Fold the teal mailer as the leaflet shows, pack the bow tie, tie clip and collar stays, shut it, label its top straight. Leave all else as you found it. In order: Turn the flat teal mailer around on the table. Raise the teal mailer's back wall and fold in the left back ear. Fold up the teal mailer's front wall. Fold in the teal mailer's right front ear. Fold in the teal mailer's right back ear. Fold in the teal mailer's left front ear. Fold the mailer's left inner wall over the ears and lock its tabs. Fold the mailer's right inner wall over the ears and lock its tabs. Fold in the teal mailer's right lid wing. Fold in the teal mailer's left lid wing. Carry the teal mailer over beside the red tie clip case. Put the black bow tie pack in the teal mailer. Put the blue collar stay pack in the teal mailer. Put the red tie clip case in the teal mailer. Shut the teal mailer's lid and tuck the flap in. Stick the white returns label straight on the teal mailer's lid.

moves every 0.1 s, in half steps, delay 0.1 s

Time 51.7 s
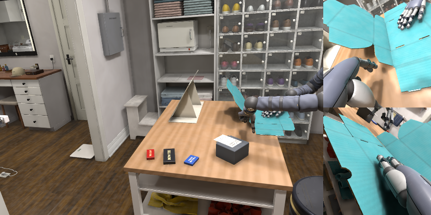C520 R685677630473594481414468461030t555604575i527644596m505654601r482645597l460622585e780645699 L620652568514599507501507400096t515512623i524394624m506393625r490460567l479461560e675595500

Rr497488511 L499516510484474499500
Rr497488511 L501518510482470499500e500480494
Rm499486513 L501520510482470501500e500476494
L503518516486474501500e498480500
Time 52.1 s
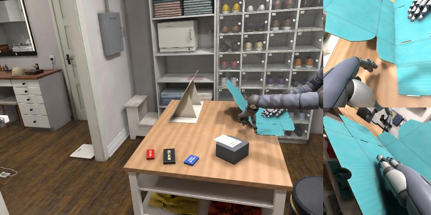C520 R685677629474595481414468461030t555604575i527643597m504654601r482645597l460622585e781645699 L621655570514599497521495402096t515512623i524394624m506393625r490460567l479461560e676592498

L506518527490480499500
L511514537494490500500
Rm499487513 L519510540496502502500
L524498524498516506500
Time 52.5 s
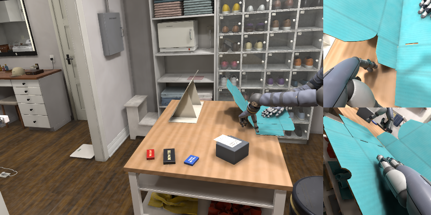C520 R685677629473594481414468461030t555604575i527643597m504653602r482645598l460622585e780645699 L624658575514599492532488406096t515512623i524394624m506393625r490460567l479461560e675589499

L526484502501526510500
L527476488501532510500
L531476488501534512500
Rm499486513r498489511 L532478498503534514500
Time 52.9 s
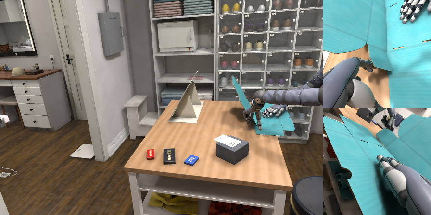C520 R685677629473594481414468461030t555604575i527643597m504654602r482645597l460622585e780645699 L630654576504599490514490402096t515512623i523393624m506393625r490460567l479461560e676588497

L533480509503532514500i501501500
L533484521503530514500e507490488
L530486528505530516500e502492496
L529492540507524519500e500496500
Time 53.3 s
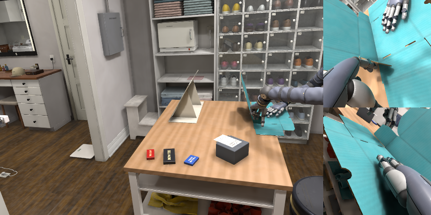C520 R685677629473594481414468461030t555604575i527643597m504653602r482645598l460622585e781645699 L637650578490599494492493401096t515512623i524395624m506393625r490460567l479461560e679587493

L530500548506514521500e498494502
Rm500486513 L528508556504502522500e493496512
L521514560504494524500e486498523
Re480502498 L515522561504490524500m501498500e482504529
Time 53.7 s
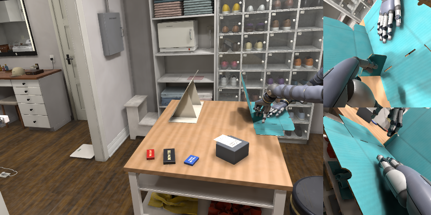C520 R685676629473594481414468461030t555604575i527643597m504653602r482645598l460622585e781645699 L644649589473596498485494401096t515512623i524395624m506395625r490460567l479461560e678586493

L508532557502488524500
L498530546502488522500
Rm499486514r498489510 L496524532503490516500i499500500
L495514518501494510500
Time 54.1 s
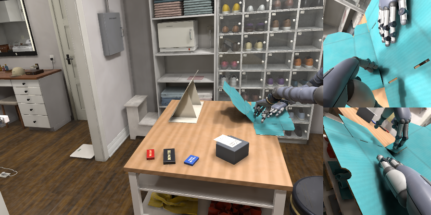C520 R685677629473594481414468461030t555604575i527643597m505653602r482645598l460622585e780645699 L645655600457590497494495400096t515512623i524395624m507394626r490460567l479461560e674588500

Lm500498499
Rm499486513
hold
Rm499487513
Rm499486513 L494502494500502496500
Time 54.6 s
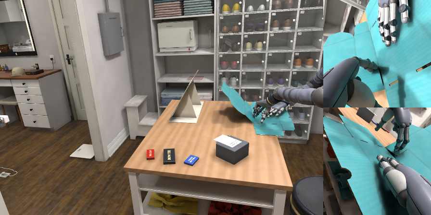C520 R685677629473594481414468461030t555604575i527643597m504654602r482645597l460622585e780645699 L645655601455589497496495400096t515512623i523395624m507393625r490460567l479461560e674591502

L495498488499504492500
Rm499486513 L496494472497506488500
Rm499486513 L497492456497510482500m500501501
L494490445498512476500
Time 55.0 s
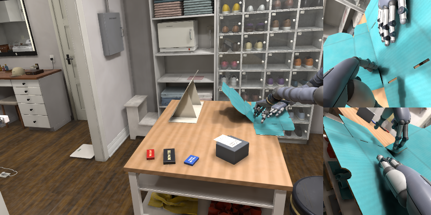C520 R685677629473594481414468461030t555604575i527643597m504654602r482645597l460622585e780645699 L645655598459591497493494400096t515512623i523395624m507392625r490460567l479461560e675588500

L490492441498512472500m499501501
L489498439496508470500
L485506439496506470500e514502479
L482514442494504471500e509502487
